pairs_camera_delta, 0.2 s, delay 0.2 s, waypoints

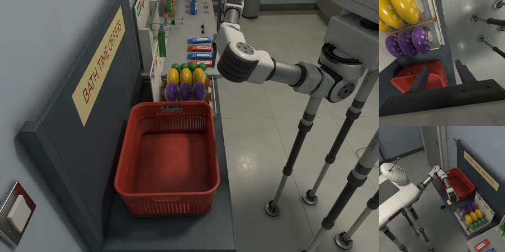R 135 -246 1112, -11 84 54, 99 10 6, 65. Base. Camera 839, -2 -73 -68

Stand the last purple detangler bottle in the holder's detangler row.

position x=+1 y=-1 z=-1 rotation rx=-0.1 ry=-0.1 rz=-0.7 | base forward=+0 left=+0 turn_left=+0.0
